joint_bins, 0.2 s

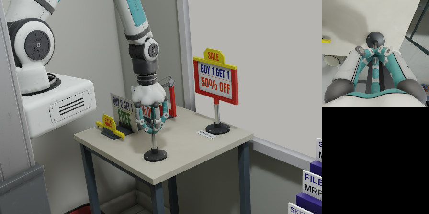R joints 1 36 127 0 16 149, 458 -4 99, 1 0 -100, -87 -50 -1, 9, tips 0 -12 146, 12 -4 146, 8 10 146, -7 11 146, -12 -4 146. Torso joints 682. Base. Camera -573 -978 707, 69 63 -36, 64 -76 -9

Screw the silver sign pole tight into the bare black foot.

128 128 128 127 128 175 0 128 121 132 138 124 135 135 137 136 122 136 135 118 126 135 128 128 128 128
